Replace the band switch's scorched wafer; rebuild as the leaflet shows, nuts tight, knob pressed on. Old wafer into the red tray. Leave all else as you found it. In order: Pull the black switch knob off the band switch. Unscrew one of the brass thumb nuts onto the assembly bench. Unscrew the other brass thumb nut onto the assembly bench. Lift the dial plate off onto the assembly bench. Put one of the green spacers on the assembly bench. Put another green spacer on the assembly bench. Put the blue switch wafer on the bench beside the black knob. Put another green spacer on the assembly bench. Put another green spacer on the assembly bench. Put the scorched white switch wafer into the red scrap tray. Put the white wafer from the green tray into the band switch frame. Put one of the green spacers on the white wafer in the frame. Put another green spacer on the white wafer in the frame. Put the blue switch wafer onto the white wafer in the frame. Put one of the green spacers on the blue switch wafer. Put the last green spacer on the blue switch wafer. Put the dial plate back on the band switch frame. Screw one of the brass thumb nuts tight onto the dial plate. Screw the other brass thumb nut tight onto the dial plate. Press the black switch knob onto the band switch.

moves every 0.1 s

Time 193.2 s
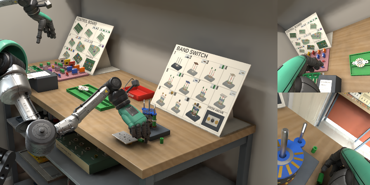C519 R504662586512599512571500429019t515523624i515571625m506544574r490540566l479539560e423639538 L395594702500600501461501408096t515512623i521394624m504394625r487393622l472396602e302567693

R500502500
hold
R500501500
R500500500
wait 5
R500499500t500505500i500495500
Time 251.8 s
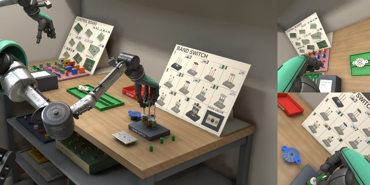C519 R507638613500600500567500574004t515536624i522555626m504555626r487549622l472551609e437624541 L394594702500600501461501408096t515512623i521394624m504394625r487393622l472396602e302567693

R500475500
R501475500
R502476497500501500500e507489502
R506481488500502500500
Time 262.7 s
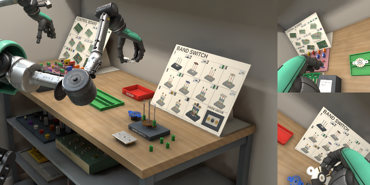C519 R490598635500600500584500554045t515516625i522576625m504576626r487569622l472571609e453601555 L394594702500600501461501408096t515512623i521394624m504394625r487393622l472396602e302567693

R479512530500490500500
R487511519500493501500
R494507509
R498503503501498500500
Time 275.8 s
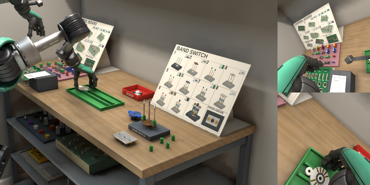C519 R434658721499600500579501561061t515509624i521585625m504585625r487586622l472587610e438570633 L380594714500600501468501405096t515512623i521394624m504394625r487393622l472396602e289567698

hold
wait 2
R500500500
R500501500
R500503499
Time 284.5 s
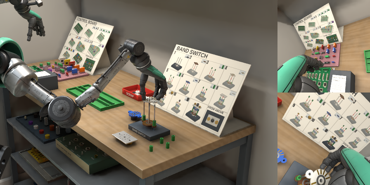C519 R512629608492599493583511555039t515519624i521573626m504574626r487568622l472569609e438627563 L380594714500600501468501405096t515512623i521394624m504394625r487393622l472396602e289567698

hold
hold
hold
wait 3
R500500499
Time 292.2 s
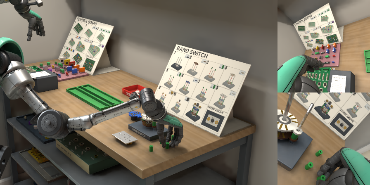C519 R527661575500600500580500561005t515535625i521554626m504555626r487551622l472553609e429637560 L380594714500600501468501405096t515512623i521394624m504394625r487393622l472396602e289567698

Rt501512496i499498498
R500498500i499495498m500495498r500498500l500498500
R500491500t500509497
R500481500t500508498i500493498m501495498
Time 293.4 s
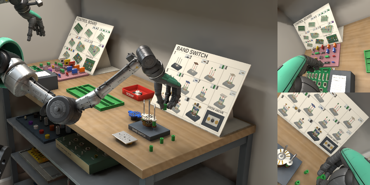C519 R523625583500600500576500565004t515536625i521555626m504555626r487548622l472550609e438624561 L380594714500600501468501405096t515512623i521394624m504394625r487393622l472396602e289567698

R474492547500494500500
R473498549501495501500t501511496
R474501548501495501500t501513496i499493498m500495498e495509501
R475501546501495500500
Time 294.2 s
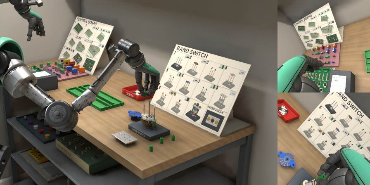C519 R507626613500600500569500573003t515537624i521555626m503555626r487548622l472550609e435631563 L380594714500600501468501405096t515512623i521394624m504394625r487393622l472396602e289567698

R498508502
hold
Ri500495498
hold
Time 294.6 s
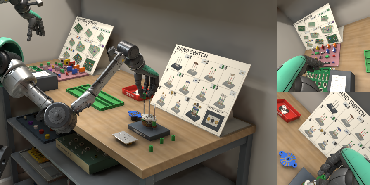C519 R506628613500600500568500573004t515536625i521555626m504554626r487548622l472550609e434632562 L380594714500600501468501405096t515512623i521394624m504394625r487393622l472396602e289567698

hold
R501501499
R501502499500499500500
hold
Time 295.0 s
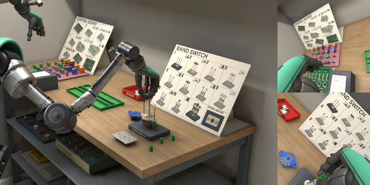C519 R507628613500600500568500574003t515536625i521555626m504554626r487548622l472550609e434632562 L380594714500600501468501405096t515512623i521394624m504394625r487393622l472396602e289567698

R500501500
hold
R500501500
hold
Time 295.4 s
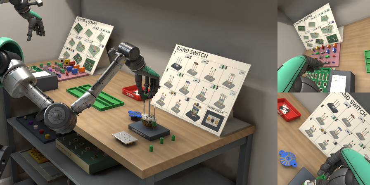C519 R507629613500600500568500574003t515536625i521555626m504554626r487548622l472550609e434632562 L380594714500600501468501405096t515512623i521394624m504394625r487393622l472396602e289567698

R500501500
hold
R500501500
R500501500
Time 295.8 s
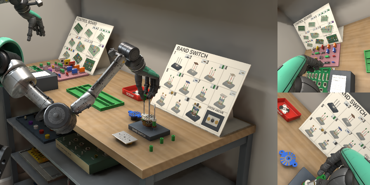C519 R507629613500600500568500574003t515536625i521555626m504554626r487548622l472550609e434632562 L380594714500600501468501405096t515512623i521394624m504394625r487393622l472396602e289567698

R500502500
R500500500
hold
hold
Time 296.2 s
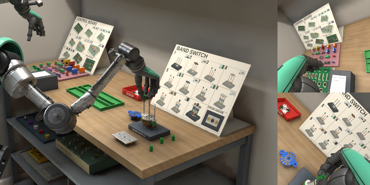C519 R507629613500600500568500574004t515536625i521555626m504554626r487548622l472550609e434633562 L380594714500600501468501405096t515512623i521394624m504394625r487393622l472396602e289567698

hold
hold
R500499500
hold
R499500500
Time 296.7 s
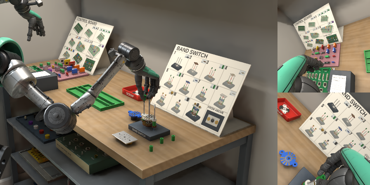C519 R507629613500600500568500574004t515536625i521555626m504554626r487548622l472550609e434633562 L380594714500600501468501405096t515512623i521394624m504394625r487393622l472396602e289567698

hold
R500501500
R500501499
R500501499
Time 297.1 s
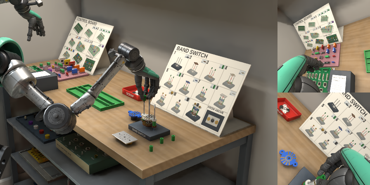C519 R506630613500600500568500574004t515536625i521555626m504554626r487548622l472550609e434633562 L380594714500600501468501405096t515512623i521394624m504394625r487393622l472396602e289567698

R500501500
hold
R500501500
R500501500
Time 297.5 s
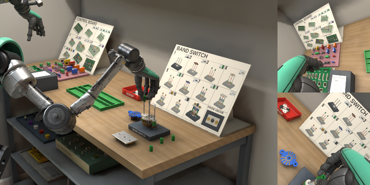C519 R506630613500600500568500574004t515536625i521555626m504554626r487548622l472550609e434633562 L380594714500600501468501405096t515512623i521394624m504394625r487393622l472396602e289567698

hold
hold
R499506500
R499512500
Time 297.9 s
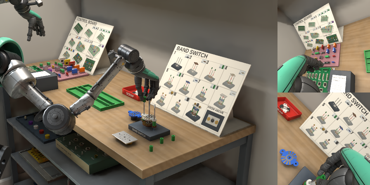C519 R506632613500600500568500574004t515536625i521555626m504554626r487548622l472550609e433634562 L380594714500600501468501405096t515512623i521394624m504394625r487393622l472396602e289567698

R500517499
R500519499
R500521500t499510497r500499499
R500521500
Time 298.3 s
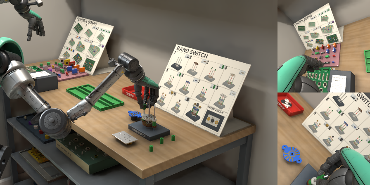C519 R506640613500600500568500574003t515536625i521555626m504554626r487548621l472550609e430637562 L380594714500600501468501405096t515512623i521394624m504394625r487393622l472396602e289567698

R500517499
R500511499
R500506500
hold
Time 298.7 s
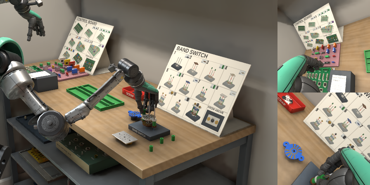C519 R506644613500600500568500574003t515536625i521555626m504554626r487548621l472550609e428639561 L380594714500600501468501405096t515512623i521394624m504394625r487393622l472396602e289567698

hold
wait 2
Rt500505498i500498499m500497498
Rt500501500i500500501m500499500
Rt500499500i500501500m500501500r500501500l500501500
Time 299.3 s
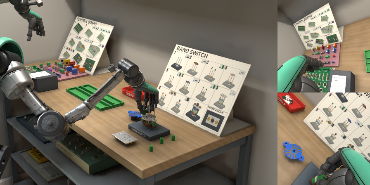C519 R506644613500600500568500574004t515536625i522556626m504554626r487548621l472550609e428639561 L380594714500600501468501405096t515512623i521394624m504394625r487393622l472396602e289567698

Rt500498500i500501500m500502500r500502500l500502500
Rt500498500i500502499m500503500r500503500l500503500
Rt500497500i500503500m500503500r500504500l500504500
Rt500496500i500506500m500507500r500509500l500509500
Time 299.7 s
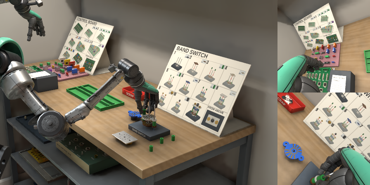C519 R506644613500600500568500574009t515533625i521558626m504557626r487551621l472553609e428639561 L380594714500600501468501405096t515512623i521394624m504394625r487393622l472396602e289567698

R500499500t500498499m500505499r500509500
Rr500509501l500507500
Ri500501499l500505500
Rt500501500i499500500
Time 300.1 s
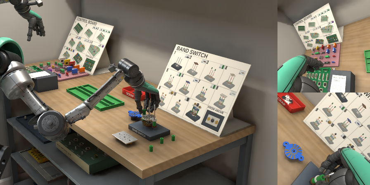C519 R506644613500600500568500574016t515531624i522562626m504562625r487561622l472562609e428639561 L380594714500600501468501405096t515512623i521394624m504394625r487393622l472396602e289567698

Rr500501500
R500494500t500498500i500502500m500502500r500503500l500504500
R500484500
R500474500r500503500
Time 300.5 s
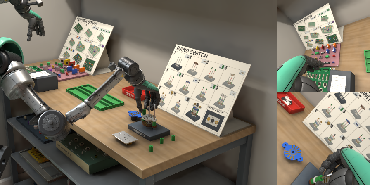C519 R506643613500600500568500574017t515531624i521563625m504563625r487563622l472566609e429638562 L380594714500600501468501405096t515512623i521394624m504394625r487393622l472396602e289567698

R499467500i500501500
R502465498
R506467494500501500500
R517476485500503500500
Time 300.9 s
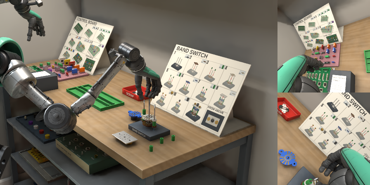C519 R507628612500600500568500573020t515529624i521564625m504564625r487565622l472567609e435632563 L380594714500600501468501405096t515512623i521394624m504394625r487393622l472396602e289567698

R531491473500505500500
R541503464500506500500
R545509460500507499500
R541516463499507499500e507486499
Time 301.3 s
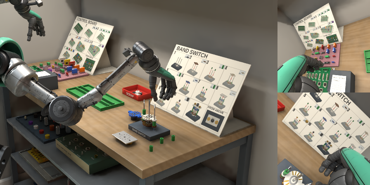C519 R522627599499600501574500568020t515529624i521564625m504564625r487565622l472567609e439625564 L380594714500600501468501405096t515512623i521394624m504394625r487393622l472396602e289567698

R533526470499507499500e503492498
R522536479499506499500
R512542489500504499500
R504541495500502499500
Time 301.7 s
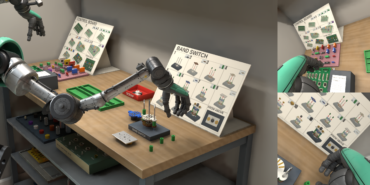C519 R532638590500600500578500562020t515529624i521564625m504564625r487565622l472567609e439625564 L380594714500600501468501405096t515512623i521394624m504394625r487393622l472396602e289567698

R501531499
R500519500499501499500
hold
hold
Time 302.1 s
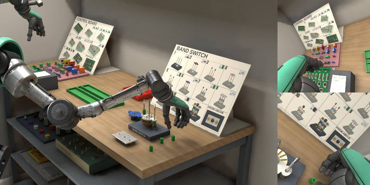C519 R533650589500600500580500561020t515529624i521564625m504564625r487565622l472567609e437629564 L380594714500600501468501405096t515512623i521394624m504394625r487393622l472396602e289567698

hold
hold
R500507501
R500515501501500501500
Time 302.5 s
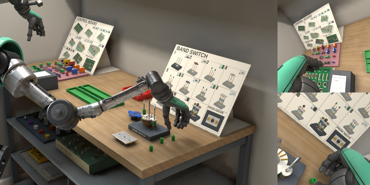C519 R533651590500600500580500561020t515529624i521564625m504564625r487565622l472567609e437630564 L380594714500600501468501405096t515512623i521394624m504394625r487393622l472396602e289567698

R500522501
R500523500t500502500i500498500m500497500r500497500l500497500
R500519500t500505500i500496500m500494500r500494500l500495500
R499513500i500495500
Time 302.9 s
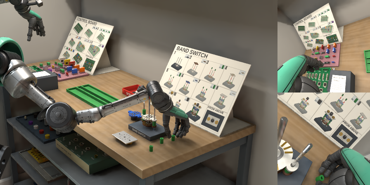C519 R533660590500600500580500561014t515532624i521562625m504560626r487562622l472564609e435632564 L380594714500600501468501405096t515512623i521394624m504394625r487393622l472396602e289567698

R499507500t500504500i500495500m500494500r500494500l500495500
Rt500504500i500495500m500494500r500494500l500495500
Ri500495500m500494500r500494500l501495500
Rt500499500i500495500m501499499r500494500l501495500
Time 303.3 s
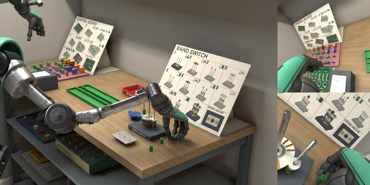C519 R533661590500600500580500561006t515535625i521556626m503555626r487555622l472558609e435633564 L380594714500600501468501405096t515512623i521394624m504394625r487393622l472396602e289567698

Ri500495500l500495500
Rt500503499i500499499m500498499r500495500l500493500
Rt500509498i500499499m500496499
Rt501512497i500499498m500495499
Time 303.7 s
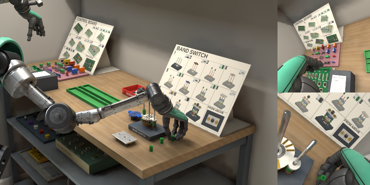C519 R533661590500600500580500561005t516535624i521555625m504555626r487549622l472551609e435633564 L380594714500600501468501405096t515512623i521394624m504394625r487393622l472396602e289567698

R500498500t501510497i499497499
R500490500t500508498i499495499
R500481500
R500471500t499506498i500494498
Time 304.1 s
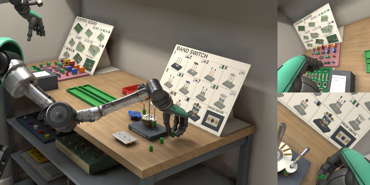C519 R533657590500600500580500561004t516536624i521556626m504555626r487549622l473550609e435632564 L380594714500600501468501405096t515512623i521394624m504394625r487393622l472396602e289567698

R500465500t499507498
R500455500499499500500
R499449500499498500500
R495446503500497500500
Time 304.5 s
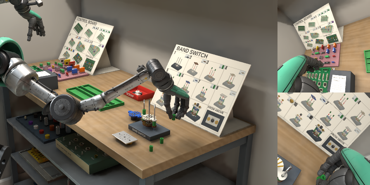C519 R533637590500600500579500562004t516536624i521555625m504554626r487549622l473550609e440625564 L380594714500600501468501405096t515512623i521394624m504394625r487393622l472396602e289567698

R488450507500496500500e508482499
R475465515500493500500e500496496
R465481521500490500500t500509497
R465495521500491501500t500511496
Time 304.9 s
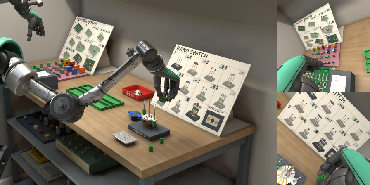C519 R524625595501600500573500569004t516536624i521555625m504554626r487549622l473550609e440623563 L380594714500600501468501405096t515512623i521394624m504394625r487393622l472396602e289567698

R473503517500493501500t500512496i499495498m500495498
R484510510500496501500
R492512504t500510497i499494498
R497508501t499506498i500495498m501496498
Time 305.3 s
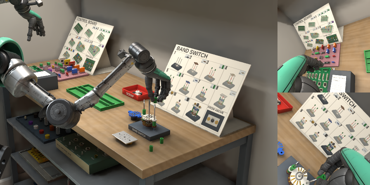C519 R516628600500600500568500573003t516537624i521555625m503554626r487549622l473550609e437628563 L380594714500600501468501405096t515512623i521394624m504394625r487393622l472396602e289567698

hold
hold
Rt500508498i499496499
R500500500
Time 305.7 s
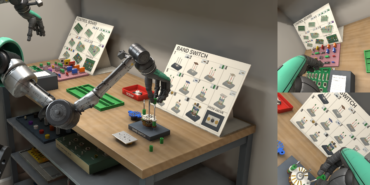C519 R516628600500600500568500573004t516536624i521555625m504554626r487549622l473550609e437629563 L380594714500600501468501405096t515512623i521394624m504394625r487393622l472396602e289567698

R501502500
R502503500
R501503500
hold
